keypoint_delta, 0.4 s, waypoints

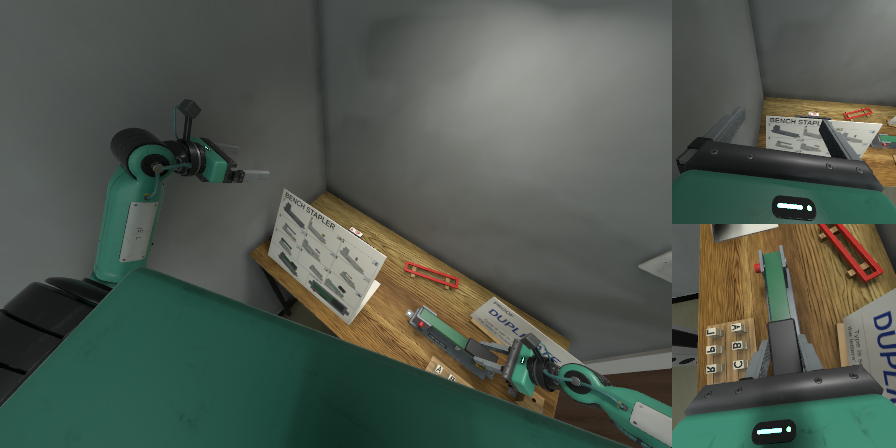R 414 745 106, -47 79 40, 65 0 76, 41. L -213 361 462, 53 57 63, 73 9 -68, 110. Base. Camera 836, 0 80 60, 100 0 0

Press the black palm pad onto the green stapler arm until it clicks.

R499502500526499530475499470 L500500500500501500500501500 B500500500
